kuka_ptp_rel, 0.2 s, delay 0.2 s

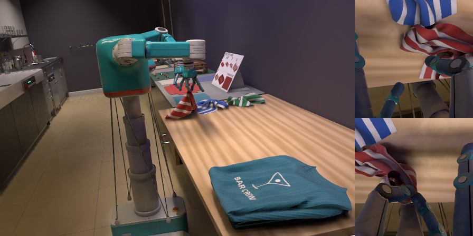R joints 83 23 -80 103 -96 82 48, 349 0 975, -1 2 -100, -67 -75 -1, 0, tips 0 -8 120, 81 0 120, 0 5 118, -75 0 122. L joints 78 74 -94 133 -97 52 41, 322 212 963, 0 -28 -96, 83 -54 16, 45, tips 0 29 123, 93 0 111, 0 -29 123, -96 0 109. Torso joints 521. Base. Camera 134 -1802 1357, 6 96 -29, 99 -10 -11

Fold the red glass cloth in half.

R: PTP_REL {A1 1.95, A2 2.36, A3 2.64, A4 0.49, A5 2.94, A6 1.83, A7 3.12}
L: PTP_REL {A1 -1.78, A2 1.29, A3 1.76, A4 -3.26, A5 7.59, A6 -2.78, A7 -4.45}
L: GRIP(58.1)
L: SET_thumb({thumb_x 0.0, thumb_y 3.9, thumb_z 0.0})
L: SET_middle({middle_x 0.0, middle_y -3.1, middle_z 0.1})
